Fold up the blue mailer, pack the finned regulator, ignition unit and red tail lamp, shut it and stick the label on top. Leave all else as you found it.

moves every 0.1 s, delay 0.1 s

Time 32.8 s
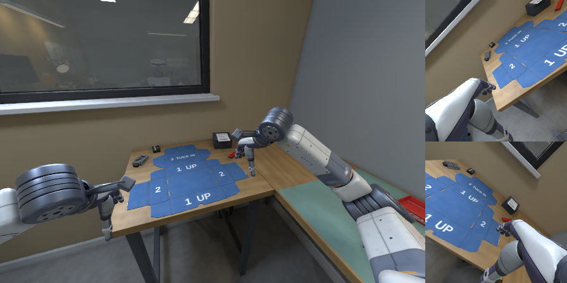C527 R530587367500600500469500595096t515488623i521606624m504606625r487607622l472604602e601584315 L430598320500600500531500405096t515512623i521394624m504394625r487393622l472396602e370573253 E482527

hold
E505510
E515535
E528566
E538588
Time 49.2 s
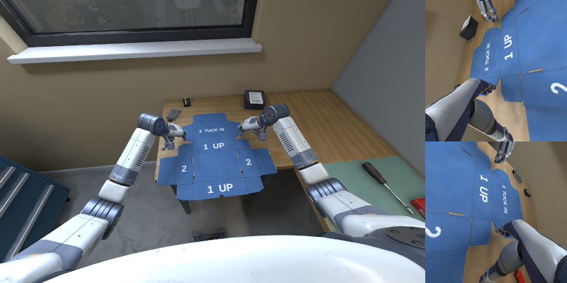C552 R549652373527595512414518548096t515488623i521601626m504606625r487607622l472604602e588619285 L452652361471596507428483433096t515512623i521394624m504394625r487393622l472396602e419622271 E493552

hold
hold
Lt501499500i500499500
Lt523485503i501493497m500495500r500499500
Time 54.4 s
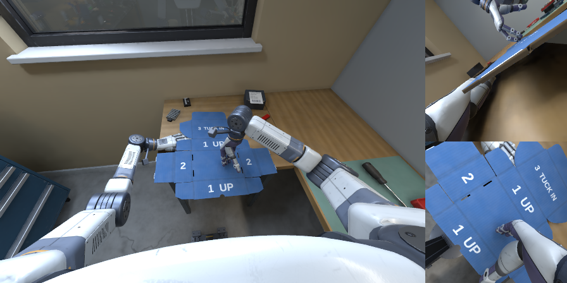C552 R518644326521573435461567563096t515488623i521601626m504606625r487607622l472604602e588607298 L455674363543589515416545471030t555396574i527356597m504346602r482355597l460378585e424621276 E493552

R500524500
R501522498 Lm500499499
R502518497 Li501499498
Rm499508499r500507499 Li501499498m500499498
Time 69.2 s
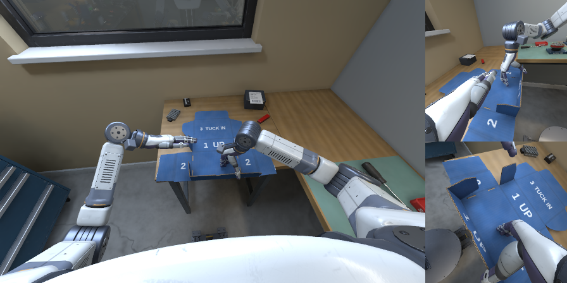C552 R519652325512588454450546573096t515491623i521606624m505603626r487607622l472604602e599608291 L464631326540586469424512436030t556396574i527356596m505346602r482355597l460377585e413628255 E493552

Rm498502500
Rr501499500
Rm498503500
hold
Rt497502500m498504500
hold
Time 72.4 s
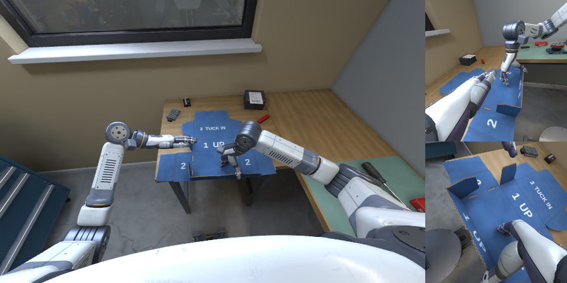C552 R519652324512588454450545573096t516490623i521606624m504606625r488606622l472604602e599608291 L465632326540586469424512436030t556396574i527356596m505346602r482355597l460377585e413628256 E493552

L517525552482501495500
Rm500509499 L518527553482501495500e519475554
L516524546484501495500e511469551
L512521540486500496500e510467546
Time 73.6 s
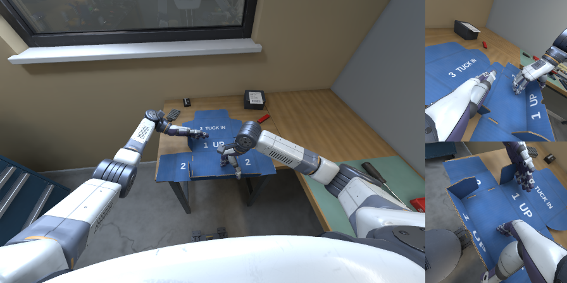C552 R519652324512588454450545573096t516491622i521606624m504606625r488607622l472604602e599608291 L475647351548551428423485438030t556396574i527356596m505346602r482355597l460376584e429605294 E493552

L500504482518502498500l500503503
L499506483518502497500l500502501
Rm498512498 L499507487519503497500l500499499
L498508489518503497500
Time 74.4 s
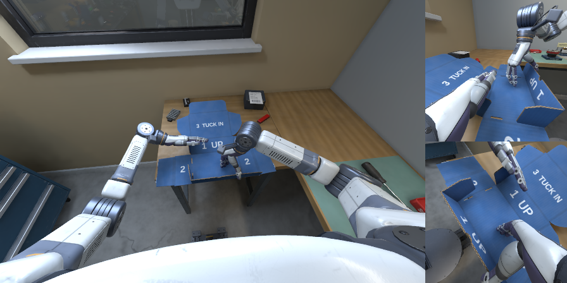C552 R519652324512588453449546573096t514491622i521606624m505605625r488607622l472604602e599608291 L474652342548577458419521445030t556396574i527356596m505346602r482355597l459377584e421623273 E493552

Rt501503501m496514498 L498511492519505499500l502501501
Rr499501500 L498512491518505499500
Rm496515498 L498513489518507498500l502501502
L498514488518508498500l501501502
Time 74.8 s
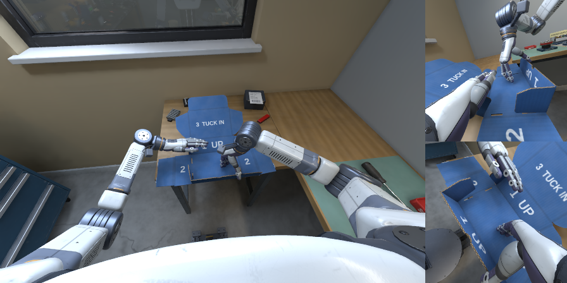C552 R519652324512588453449546573096t515490622i521606624m505605625r488607622l472604602e599608291 L473655340548585476416535458030t556396574i527356596m505346602r482355597l460377584e419626266 E493552

Rm496515497 L497516486516509498500
Rt501503501 L499517483511508499500r500501501
Rm495516497 L502518479506506500500
L509519483503504500500
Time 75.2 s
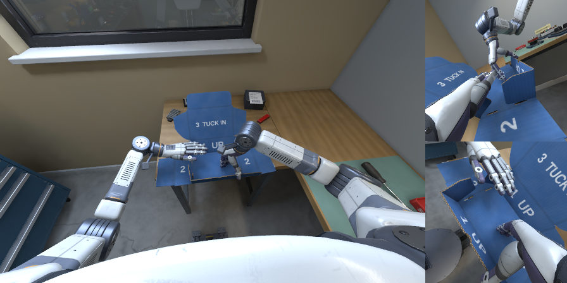C552 R519652324512588453449546573096t515490622i521606624m505605625r487607622l472604602e599608291 L472658336548587490414545476030t556396574i527356596m505346602r482355598l460376583e418629260 E493552

L515520493502502501500
L519521502503501501500l500504504
Rt500503500 L518521506503501501500l499504505
L513519503502501501500l499504504
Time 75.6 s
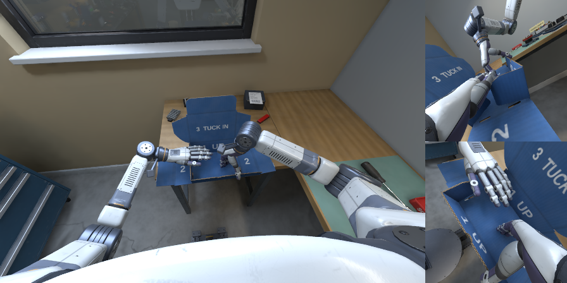C552 R519652324512588454449545573096t516491623i521606624m504606626r487607622l472604602e599608292 L478661334548588497414547482029t554395573i527356596m505346602r483356598l462377584e420631256 E493552

Rt499497500m496516496 L507517500l499504504
Rm496517496 Lt504502502l499504504
hold
Rt500498500 Lt505503502l500502503
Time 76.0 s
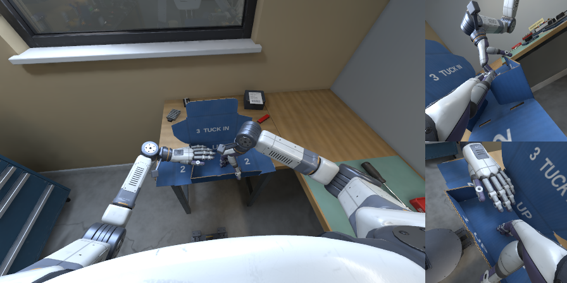C552 R519652324512588454449545573096t515489623i521606624m504605626r487607622l472604602e599608292 L481662335548588499413547484028t553395574i527356596m505346602r483356598l460378585e422631257 E493552

Rm496517496
hold
Rm496518495 L499514497497500501500
L499509495496499501500
L499503492494498501500t505503502
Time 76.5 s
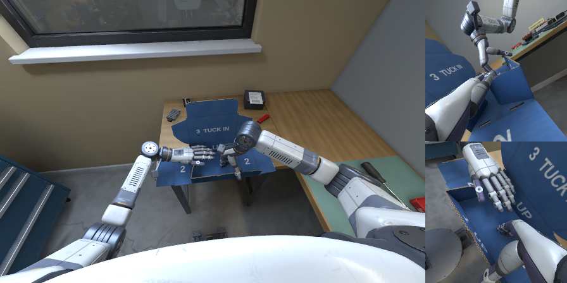C552 R519652324512588453449546573096t515488623i521606624m504605625r487607622l472604602e599608292 L481662335548588499413547484029t553395574i527356596m505346602r483356598l460377585e422631257 E493552

Rr500499500 L499500489492497500500
L499499487490496499500t505503501
Rm496515497 L500504489494496499500t505503501
Rt499503501 L501511494501497501500t503501500l500500501
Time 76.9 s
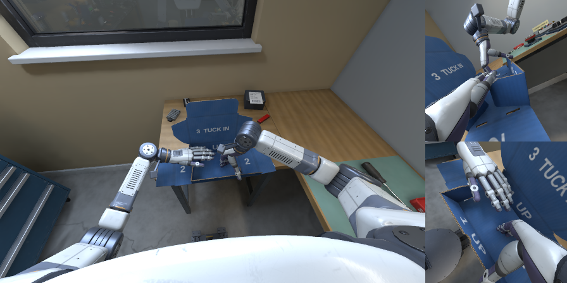C552 R519652324512588454449545573096t516486622i521606624m504609624r487606622l472604602e599608291 L480660331548587494414546476031t557397576i527356596m505346602r483356598l460379587e421632253 E493552

Rm496513498 L502516499505499502500
Rm497511498 L502521501506500502500t501500500l501501501
Rt499503501m497510499 L502521500505500501500l501500500
Rm497509499
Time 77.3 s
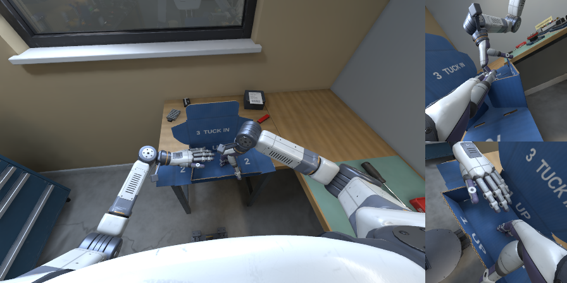C552 R519652325512588454449545573096t515487623i521606624m503611624r487606622l472604602e599608292 L481661331548588499415546475029t555395573i527356596m505346602r483356598l460378587e421633250 E493552

Rt499500500m497509499 Lt504503502
Rt500499500m497508500 L499517495500501501500t505504503l499500500
Lt507505503
Rm498507500 L499518496502501501500t510506503l499500500
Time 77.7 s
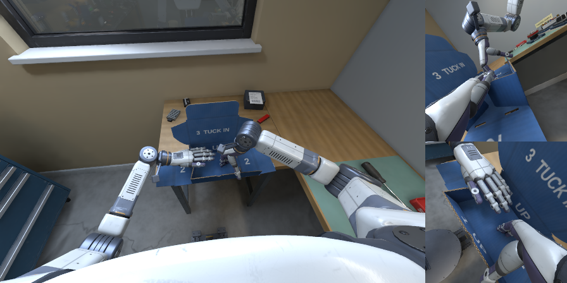C552 R519652325511588454449545573096t515488623i521606624m503610625r487606622l472604602e599608291 L481661332548588501415547476027t549393573i527356596m505346602r483356598l461376585e421633250 E493552

Rm498507499 L499520498505501501500t512506503
Rm498506499 L499522500507501502500t513507503
L499523500508501502500t513507503l499502502
Rm498505500 L499523499507501502500
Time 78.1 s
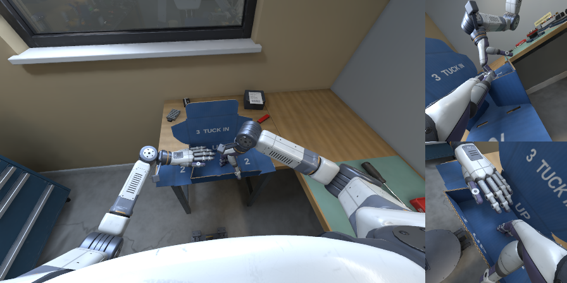C552 R519652325511588454449544573096t515488623i521606624m504609625r487606622l472604602e599608291 L481661333547588504414547478028t551394573i527356596m505346602r483356598l460375583e421633251 E493552

L499522496505500501500t514508503
Rm497504500 L499521493t515508504l500503503
L499520491503501500500t516508504l501504504
Rm497504500
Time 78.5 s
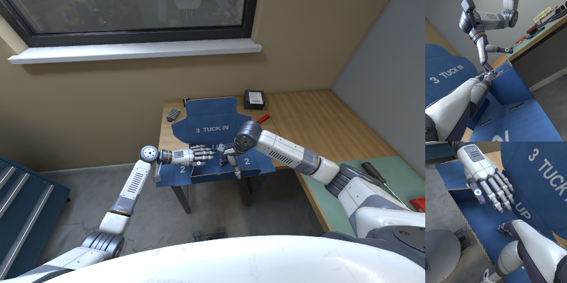C552 R518652325511588454449544573096t515488623i521606624m505608625r487606622l472604602e599608291 L481662335546588508414547479028t551395574i527356596m505346602r483356598l459376583e422633251 E493552

Lt514509504
Rm497503500 Lt513508504
L499519490t515508502l500501501
L499519488t516508501
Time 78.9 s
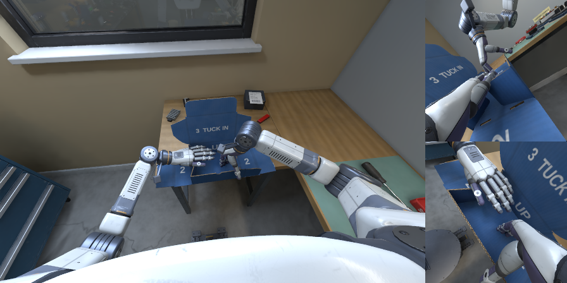C552 R518652325511588454449545573096t515488623i521606624m505608625r487606622l472604602e599608291 L481662335546588509414547480029t552395576i527356596m505346602r483356598l460378585e422633250 E493552

Rm496503501 L499519486
Rm496503501 L500519487l500500501
L500519489t515509502
Rm495504501 Lt516509502l500501502
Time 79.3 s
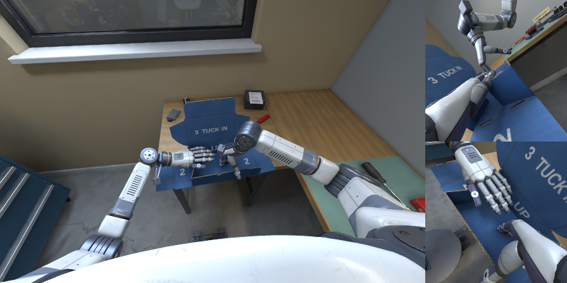C552 R518652324511588454448545573096t515488623i521606624m505606625r487606622l472604602e599608291 L481663333546588509414547480029t554395574i527356596m505346602r482356598l460377584e421633249 E493552

Lt516509501l500503504
Ll501504505
Rm494505500 Ll501504505
Ll501504505
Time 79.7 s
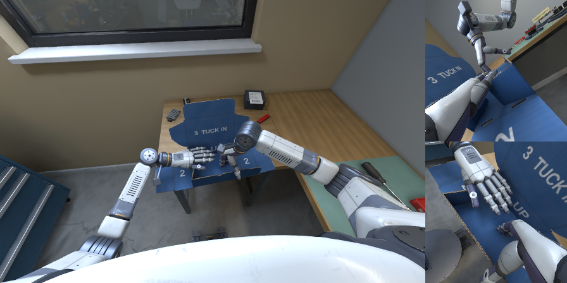C552 R518652324511588454448545573096t515488623i521606624m505605626r487606622l472604602e599608291 L481663333546588509414547480032t559398575i527356596m505346602r482356598l460376584e421633248 E493552

hold
Rm494506499 Lt510506501l500504504
R505509499496499497500 Lt509506501
R507509501496493497500m493506499
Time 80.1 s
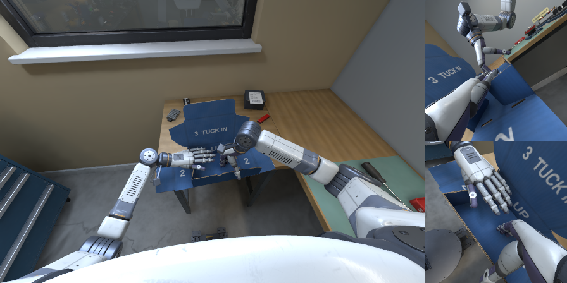C552 R518652325511588454448545573096t515488623i521606624m505606626r487606622l472604602e599608291 L481663333546588510414547481032t560398574i527356596m505346602r482356598l460378586e421634248 E493552

R509509503497486497500 L500517493499501500500t509506502l500503503
R510510504497483497500 L500511492493500499500
R510510504497484497500m494506500 L501505492487500498500t508505502
Rr500501500 L501500493484500497500
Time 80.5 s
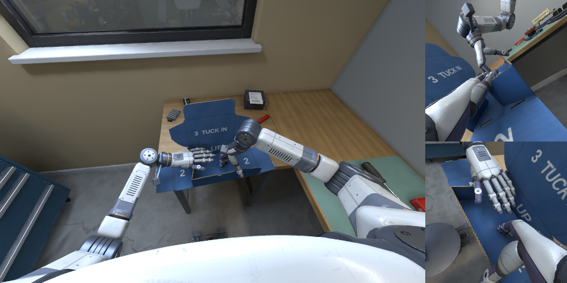C552 R520652326519588456437545563096t515488623i521606624m503605625r487606622l472604602e599606293 L481662332547588506414547479032t561399575i527356596m505346602r482356598l460379587e421633249 E493552

R506510501497497497500m496507500 L501498495484500496500t503503500l500502503
R505510501 L501501496489499498500t494497499
Rt497502500 L502505495t492495498l500501502
Rt496503501m498508500 L502508493497499500500t491494499l499500500
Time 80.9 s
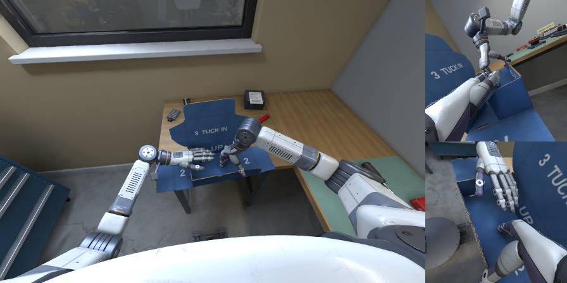C552 R521652326523588459432545558096t518486623i521606624m501605625r487607622l472604602e599605294 L482659329550586492416546471036t565402576i527356596m505346602r482356598l461379587e421633251 E493552

Rt495503501m498508500 L501510493498499500500l500500501
Rm499509500 L500513497502498501500
Rm500509500 L500516500506498502500l499500501
Rt496505501 L499517502508499503500l499502502
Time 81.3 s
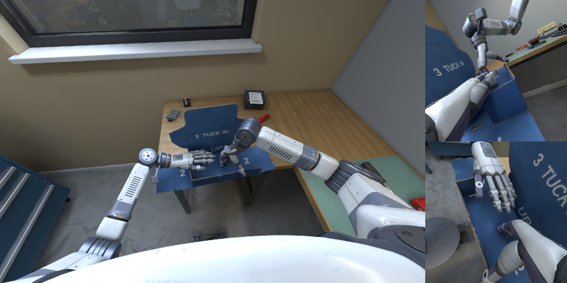C552 R521652326523588459432545558096t516486622i521606624m502605625r487607622l472604602e599605294 L482660327550586494416546471030t556397575i527356596m505346602r482356598l461377585e421634247 E493552

Rt496504501 L499519500507499503500l499504504
Rm499509499 L499519498l499501500
Rm499510499 L501518496501500501500t503501500
Ll499497496
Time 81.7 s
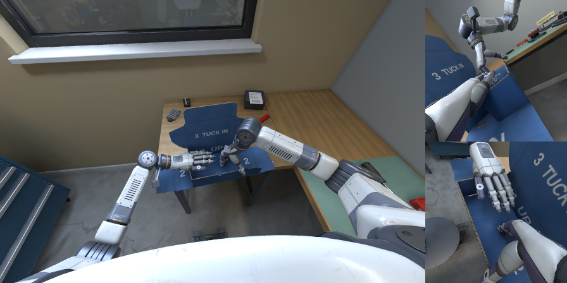C552 R521652327523588459432545558096t514488623i521606624m504604626r487607622l472604602e599605294 L481661328547588504416547474028t552395574i527356596m505346602r482356598l461381590e421634245 E493552

Rm499511499 Ll499497495
Lt503501500l499497495
Rt499502500 Ll499497495
R504500497m499511498 Lt503502501l499497495
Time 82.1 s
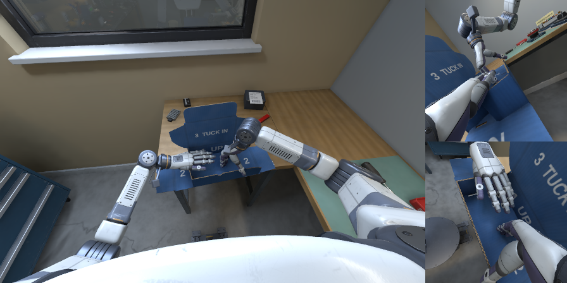C552 R521652327523588459432545558096t514488623i521606624m504605626r487607622l472604602e599605294 L481661329547588503415546474029t554395574i527356596m505346602r482356598l460379588e420634246 E493552

R504487496t500502500 Lt502501501l499497495
R506475498498498498500t501499500m500509498 Lt504502501l500498495
R507467501502496500500t502498500m501497500 Lt504503501
R514467505507492502500m501492501 Lt504502501
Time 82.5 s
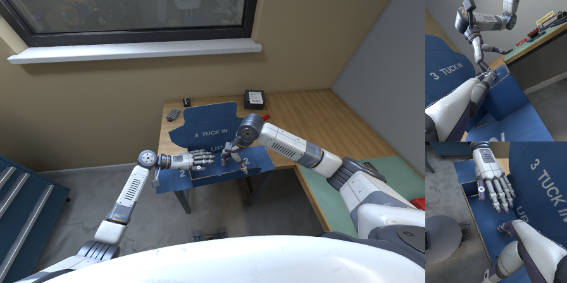C552 R523645325525587458432547557096t514489623i521606624m503616624r487607622l472604602e600604294 L481661328547588503415546474029t555396574i527356596m505346602r482356598l460377584e420634245 E493552

R520470508511489504500t501499500m501492501 Ll500498496
R524471512513487505500 Ll500501500
R525472512513486505500 Ll500501502
R530482516511486505500
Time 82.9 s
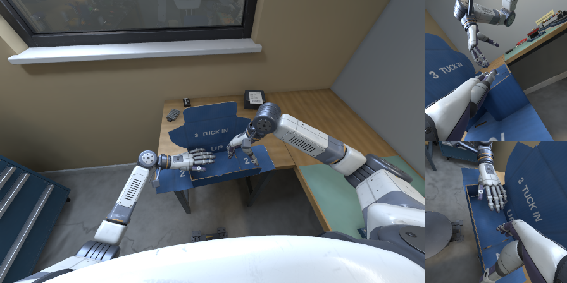C552 R531633329525594476422534552096t515488623i521606624m504607625r487607622l472604602e608597292 L481661328546588504415546474030t557396574i527356596m505346602r482356598l460376581e420634245 E493552

R537495522508486507500 Ll500501503
R543508528505486508500
R547514531504486508500
R549517532504486508500 Ll500501502
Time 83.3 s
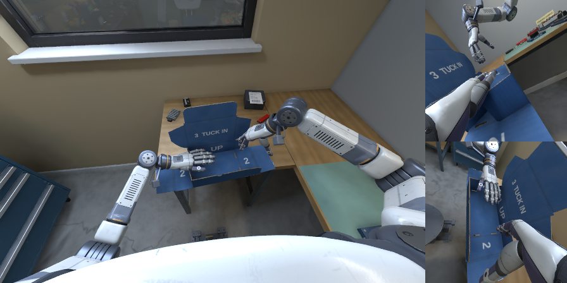C552 R546631338519598491410521538096t515488623i521606624m504607625r487607622l472604602e619590284 L481661328546588504415546474030t556396574i527356596m505346602r482356598l460376583e420634245 E493552

R548517532503487509500 Lt502502500l500501502
R543519533505487506500 Ll500502502
R534522535508488502500 Lt503502500
R522526535511489497500 Lt503502500l500502502
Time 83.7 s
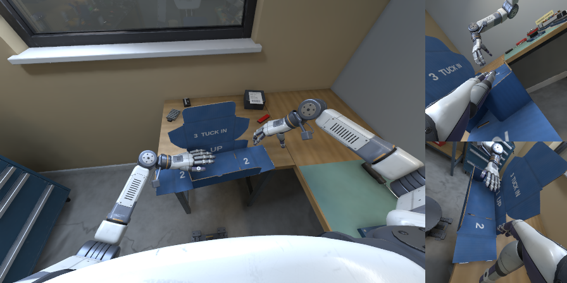C552 R564638351510600499403510522096t515488623i521606624m504607625r487607622l472604602e624587279 L481662328546589504415546475030t555397574i527356596m505346602r482356598l460377585e420634245 E493552

R512529537514491492500 Ll500499500
R505530533513493491500 Lt503501500
R503529526511495492500 Ll500501502
R502526516507497495500
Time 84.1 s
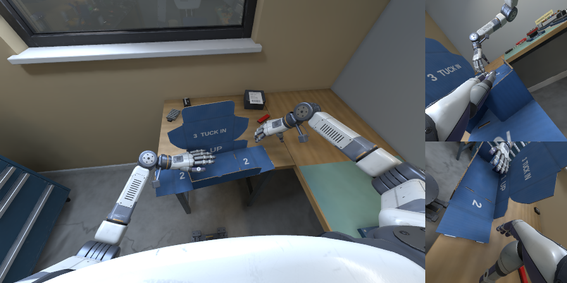C552 R569649365517597517402515513096t515488623i521606624m504607625r487607622l472604602e619592283 L481662328546589504415546475031t555397574i527356596m505346602r482356598l460376584e420634245 E493552

R501524506
R501517497 Lt501500501
R502508489
R503502485 Lt502501501
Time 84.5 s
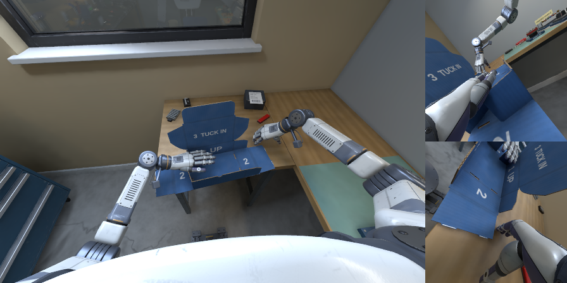C552 R570657367520596522402518512096t515488623i521606624m504607625r487607622l472604602e616596284 L481662328546588505415546475030t557397574i527356596m505346602r482356598l460377585e420634245 E493552

R504500484e514491487 Lt501501500
R504502483 L500514497t502501500l499501501
R504502484 Lt502501500
R502496489
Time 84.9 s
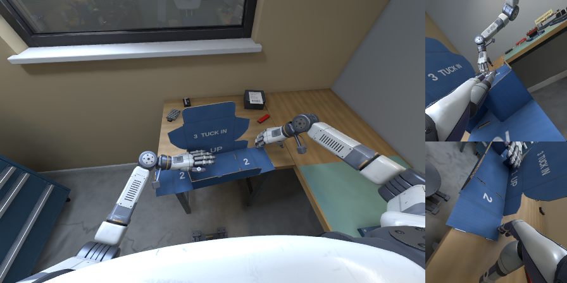C552 R572657360520595522402517512096t515488623i520607624m504607625r487607622l472604602e621593279 L481662328546588505415546475030t556396574i527356596m505346602r482356598l460377585e420634244 E493552

R500487497 Ll499501500
R498484505497500503500i501499500
R497489508494500507500 Ll500501500
R496495509491500510500 Ll501501502
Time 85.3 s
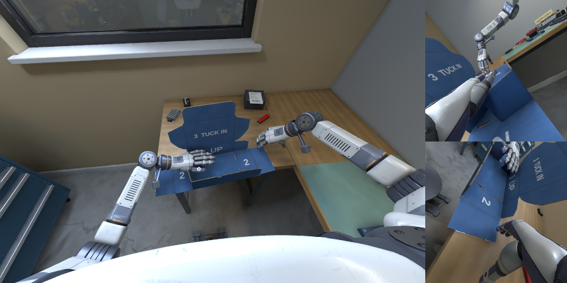C552 R572652359517596520402515512096t515488623i521605624m504607625r487607622l472604602e623591277 L481662328546589505415546475030t556396574i527356596m505346602r482356598l459378585e420634244 E493552

R495498509489500511500i500501500 Ll501501501
R495498510489501512500 Ll500501502
R495499509489501512500
R497499507492500508500
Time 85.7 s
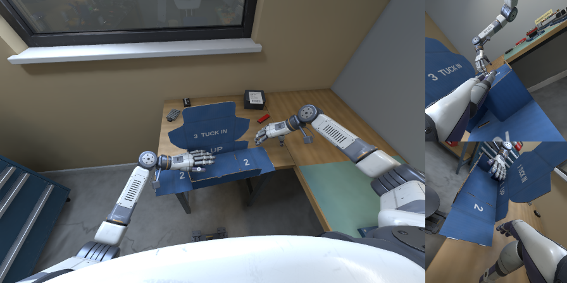C552 R569651361502600506401501511096t515488623i522606624m504607625r487607622l472604602e618593282 L481662328546589505415546475030t556396574i527356596m505346602r482356598l460377585e420634244 E493552

R498500504496500504500 Ll500501501
Lt501500500
hold
L500514496
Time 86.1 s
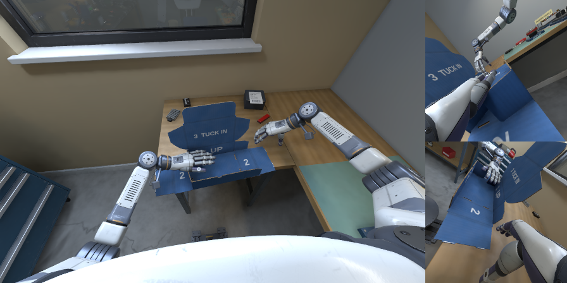C552 R568651362496600501401496511096t515488623i521606624m504607625r487607622l472604602e615595286 L481662328546589505415546476030t556396574i527356596m505346602r482356598l460377585e420634244 E493552

R500501501 Lt502501500
hold
R496503508500495502500 Lt502501500
R489506517500490506500
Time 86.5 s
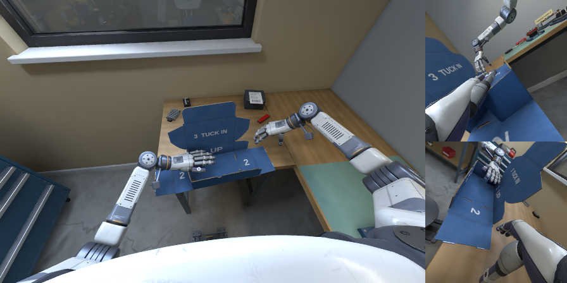C552 R568651362496600501401496511096t515488623i521606624m504607625r487607622l472604602e616595285 L481662328546588505415546475030t556396574i527356596m505346602r482356598l460377585e420634244 E493552

R480508520500487508500
R475509515500489507500
R469508504500493504500
R464506494
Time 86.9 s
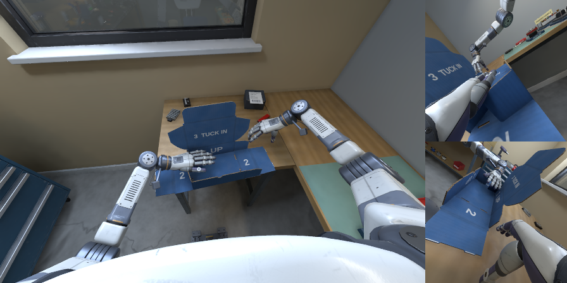C552 R560653368487599499401487496096t515488623i521606624m504607625r487607622l472604602e606598294 L481662328546589505415546475030t556396574i527356596m505346602r482356598l460377585e420634244 E493552

R476505483
R496503474
R508501467e528498472
R505501464e528496471
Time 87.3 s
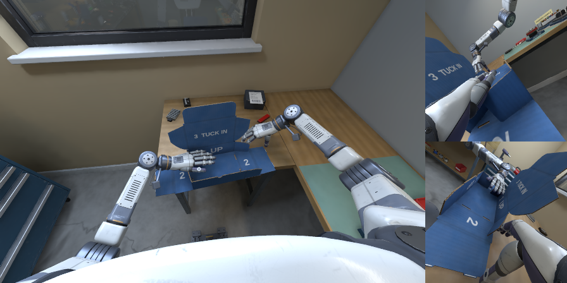C552 R553655360487599499401487495096t515488623i521606624m504607625r487607622l472604602e606601291 L482662328546589505415546475030t556396574i527356596m505346602r482356598l460377585e421634244 E493552

R492501466
R480501470
R472500474499503500500
R469501477499509500500 Lt501500500
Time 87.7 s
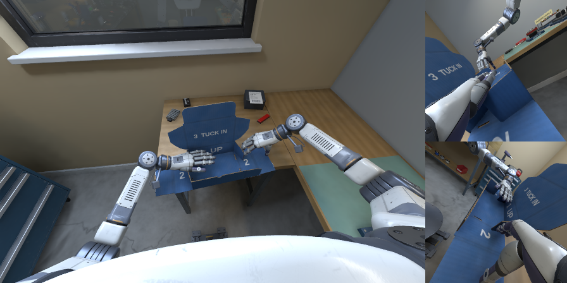C552 R549655347487599500401487495096t515488623i521605624m504607625r487607622l472604602e615600281 L481662328546589505415546475030t556396574i527356596m505346602r482356598l460377585e420634244 E493552

R469501480500514500500
R470501483500515500500
R472500488500514501500m500501500 Lt502501500
R473501494500511501500
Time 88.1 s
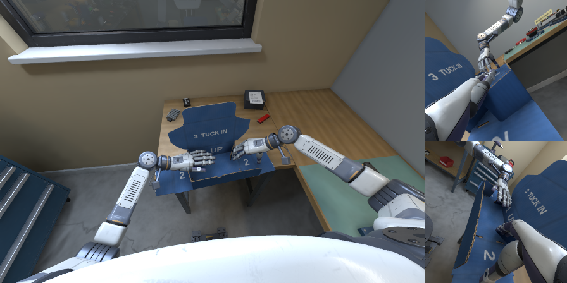C552 R537655339487599502402487513096t515488623i521606624m504606625r487606622l472604602e618601276 L481662328546588505415546476029t556396574i527356596m505346602r482356598l460377585e420634244 E493552

R481500499500507501500 Lt502501500
R490501500
hold
R499501501
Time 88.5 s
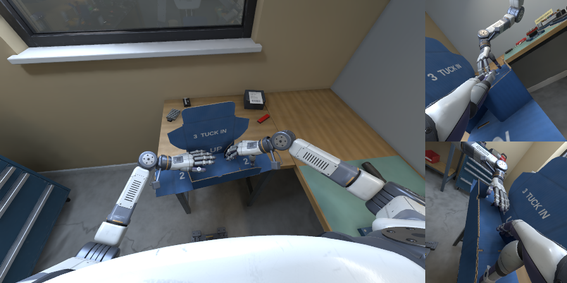C552 R531655337486599503403486522096t515488623i521606624m504607625r487607622l472604603e617602274 L481662328546589505415546475029t555396574i527356596m505346602r482356598l460377585e420634244 E493552

Rl500502499
hold
hold
R500501503
R500502503
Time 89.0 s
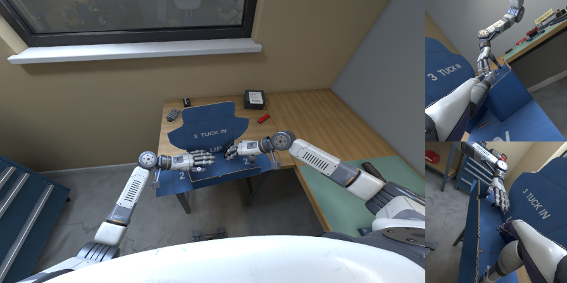C552 R531655337486599503403486522096t515488623i521606624m504607625r487607622l472604602e617602274 L481662328546589505415546475029t555396574i527356596m505346602r482356598l460377585e420634244 E493552

hold
Rl499501499
hold
Rl498501499
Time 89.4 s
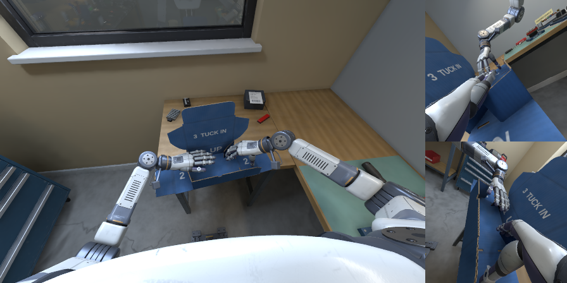C552 R531655338486599503403486521096t515488623i521606624m504607625r487607622l473604602e616603275 L481662328546589505415546475029t555396574i527356596m505346602r482356598l460377585e420634244 E493552

hold
R505501503500499499500 Lt502502501
R523500507500494499500l498504498
R542500512500490500500l499504498
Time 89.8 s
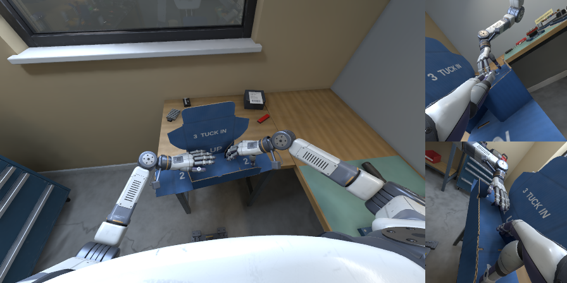C552 R533655338487599503403486520096t515488623i521606624m504607625r487607622l472603603e617602275 L481662328546589505415546475030t555396574i527356596m505346602r482356598l460377585e420634244 E493552

R552499515499488500500l500502499 Lt502501500
R552500511499488500500 Lt503501500l499501502
R549499499500489500500l501499501 Lt501500500
R548500486500490500500
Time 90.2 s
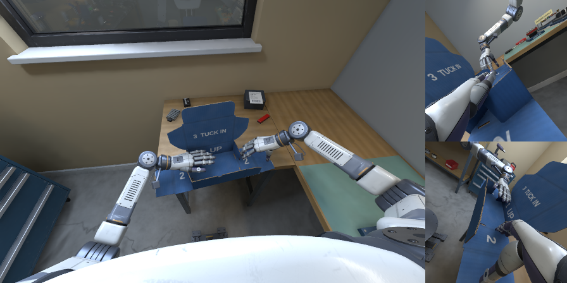C552 R552654342486599501401486504096t515488623i521606624m504607625r487607622l471605602e620598274 L481662328546588505415546476030t556397574i527356596m505346602r482356598l460377585e420634244 E493552

R547500477500491500500 Lt501500500
R541501472499493500500e521475479 Lt501500499
R528502462499496499500 Ll500501501
R513502455 Lt501501500
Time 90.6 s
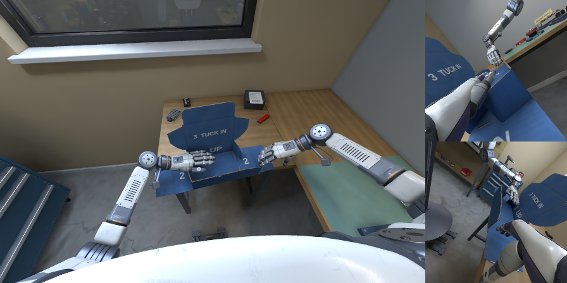C552 R570654332486599499401486493096t515488623i521606624m504607625r487607622l472604602e628590267 L481662328546588506415546476029t554395574i527356596m505346602r482356598l460377586e420634244 E493552

R501502453
R492502459
R479501469 Ll500499499
R473501483 Lt502501500
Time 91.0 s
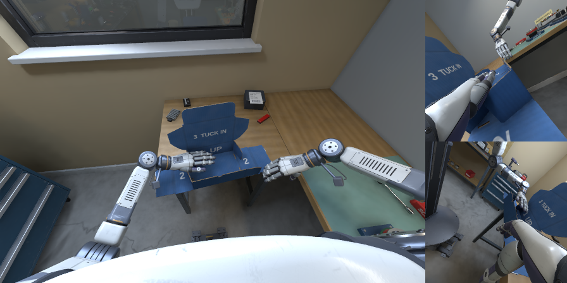C552 R570655315487599499401487493096t515488623i521606624m504607625r487607622l472604602e635577257 L481662328546589505415546476029t553396574i527356596m505346602r482356598l460379588e420634245 E493552

R483501507 Lt501500500l500498498
R493501528
R491501538 Lt499500500l500499498
R481501535 Lt498500500
